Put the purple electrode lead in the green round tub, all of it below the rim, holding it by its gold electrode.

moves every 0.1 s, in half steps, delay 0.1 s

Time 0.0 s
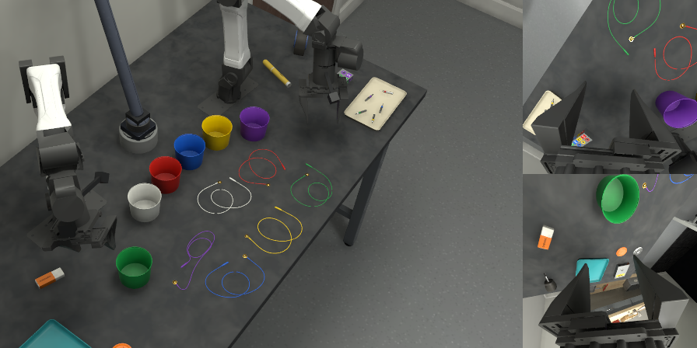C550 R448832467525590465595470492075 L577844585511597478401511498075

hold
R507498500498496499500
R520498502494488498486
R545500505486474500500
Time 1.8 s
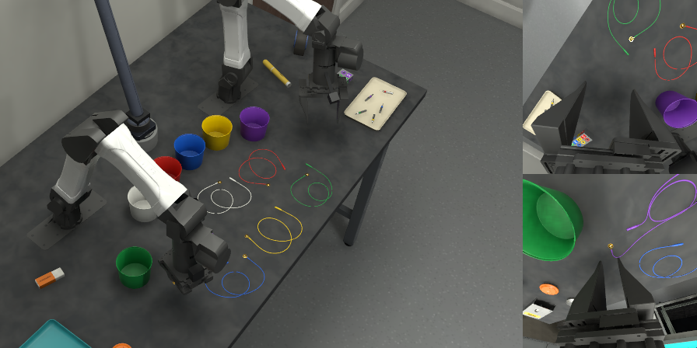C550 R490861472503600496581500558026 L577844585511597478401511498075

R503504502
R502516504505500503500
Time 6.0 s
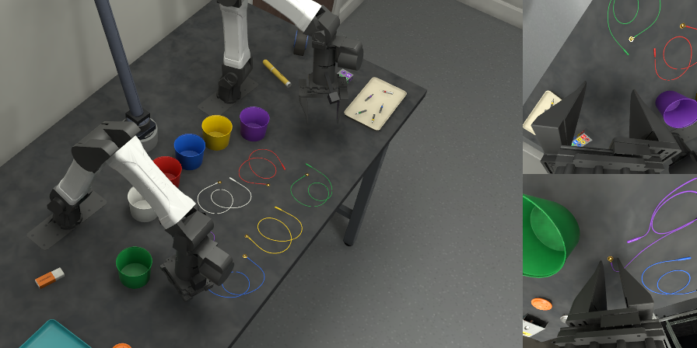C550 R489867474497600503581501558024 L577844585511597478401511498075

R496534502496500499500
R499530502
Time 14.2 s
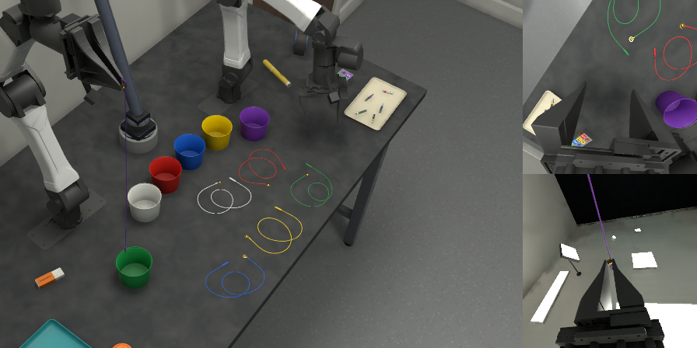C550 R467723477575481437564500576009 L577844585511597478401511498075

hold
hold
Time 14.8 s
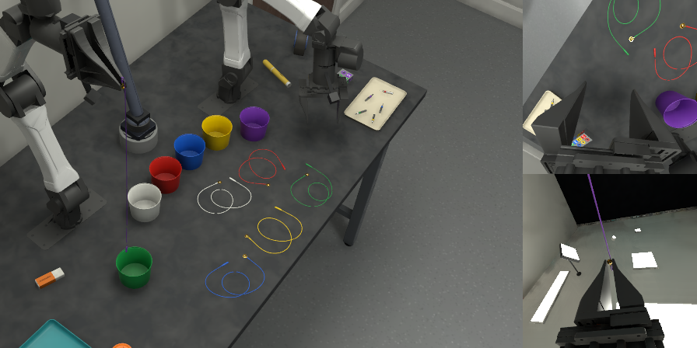C550 R467723477575481437564500576009 L577844585511597478401511498075

hold
hold
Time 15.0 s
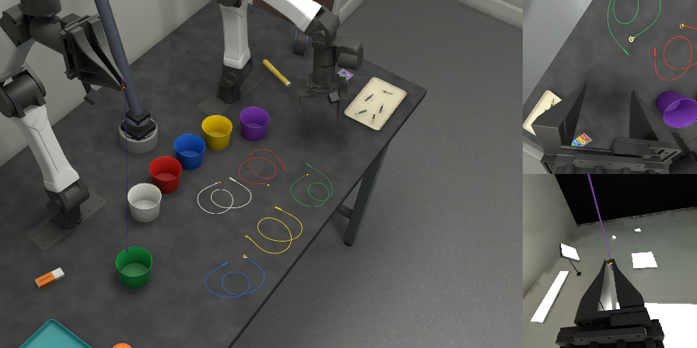C550 R467723477575481437564500576009 L577844585511597478401511498075

hold
hold
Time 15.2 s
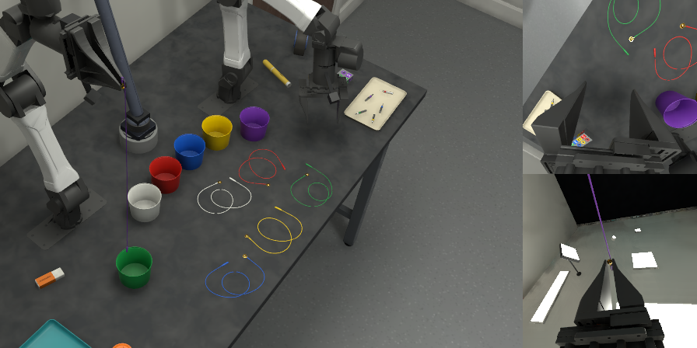C550 R467723477575481437564500576009 L577844585511597478401511498075

hold
hold
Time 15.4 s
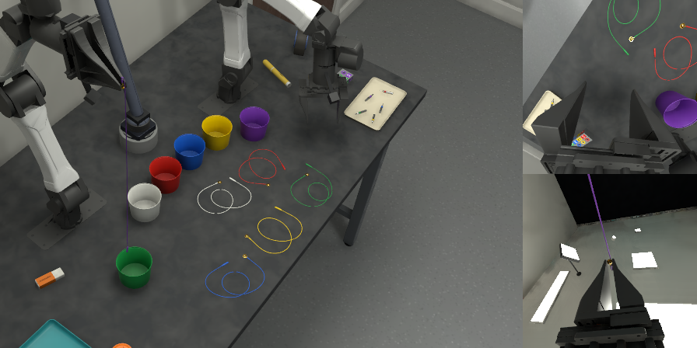C550 R467723477575481437564500576009 L577844585511597478401511498075

hold
hold
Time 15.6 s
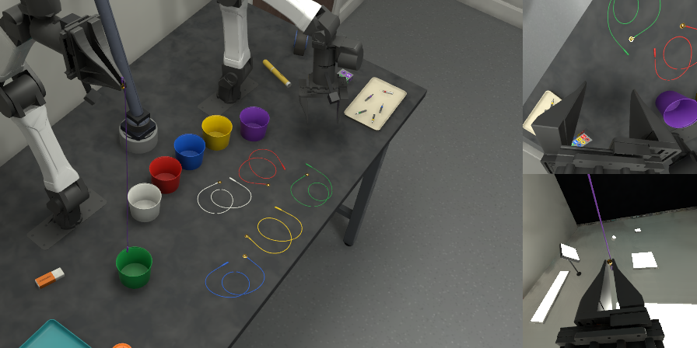C550 R467723477575481437564500576009 L577844585511597478401511498075

hold
hold
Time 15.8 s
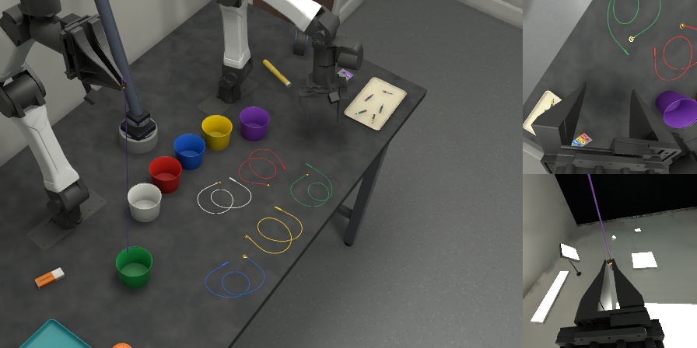C550 R467723477575481437564500576009 L577844585511597478401511498075

hold
hold
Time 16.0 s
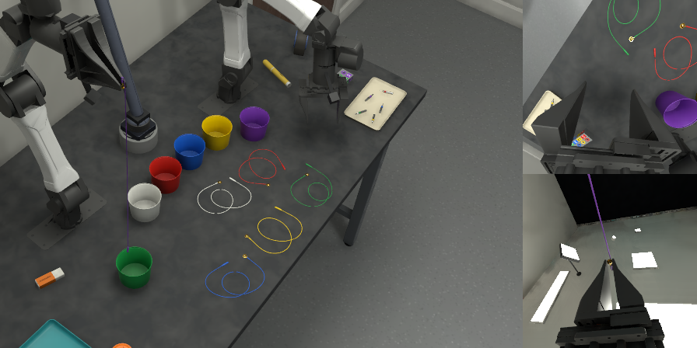C550 R467723477575481437564500576009 L577844585511597478401511498075

hold
hold
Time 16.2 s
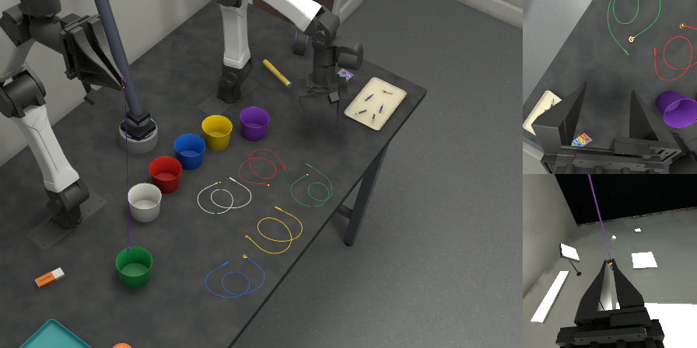C550 R467723477575481437564500576009 L577844585511597478401511498075

hold
hold
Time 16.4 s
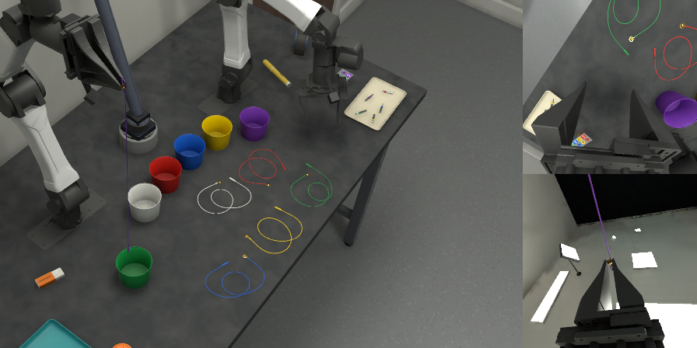C550 R467723477575481437564500576009 L577844585511597478401511498075

hold
hold
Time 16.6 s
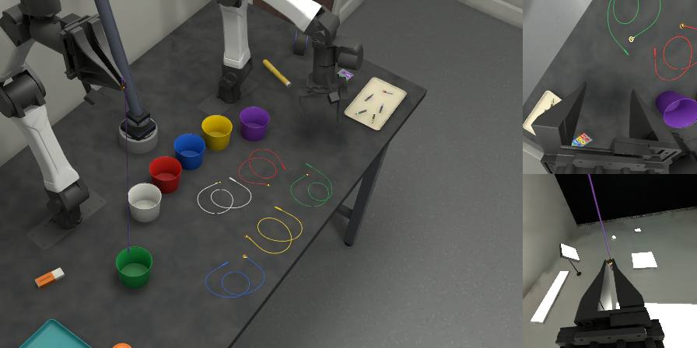C550 R467723477575481437564500576009 L577844585511597478401511498075

hold
hold
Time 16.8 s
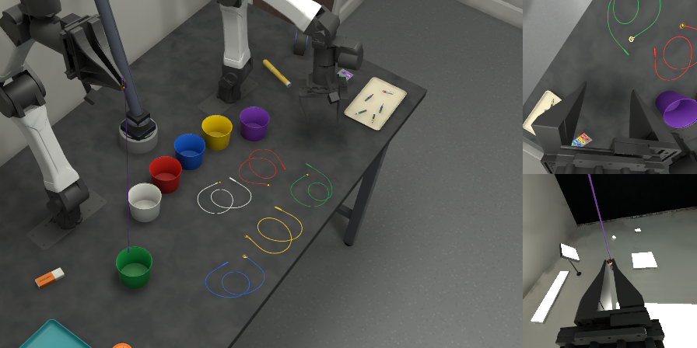C550 R467723477575481437564500576009 L577844585511597478401511498075

hold
hold
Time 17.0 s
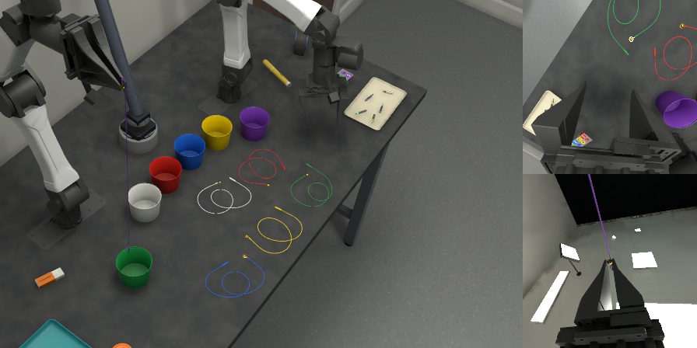C550 R467723477575481437564500576009 L577844585511597478401511498075

hold
hold
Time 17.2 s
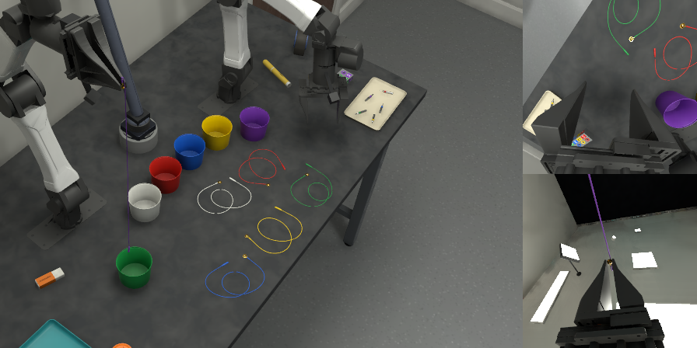C550 R467723477575481437564500576009 L577844585511597478401511498075

hold
hold
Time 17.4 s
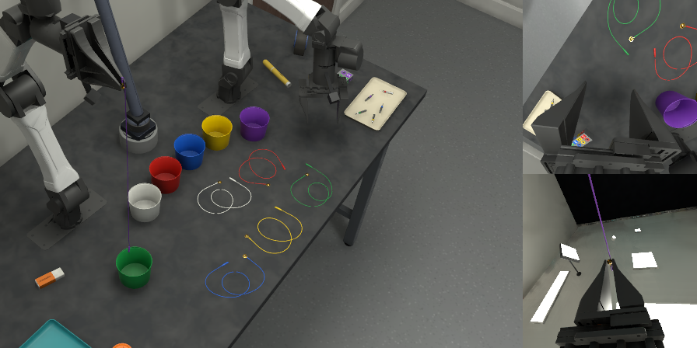C550 R467723477575481437564500576009 L577844585511597478401511498075

hold
hold
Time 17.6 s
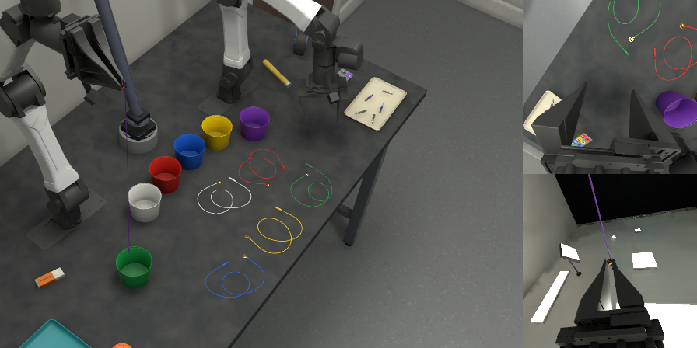C550 R467723477575481437564500576009 L577844585511597478401511498075

hold
hold
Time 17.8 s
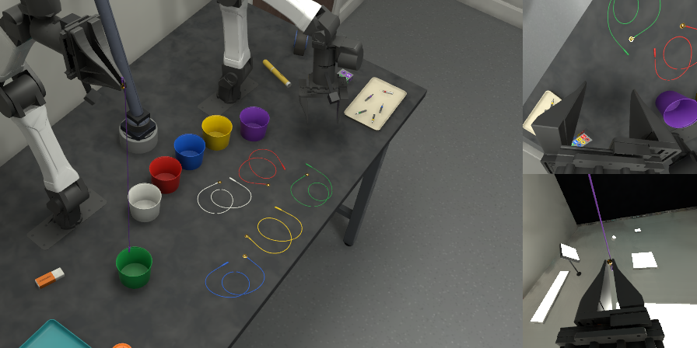C550 R467723477575481437564500576009 L577844585511597478401511498075

hold
hold
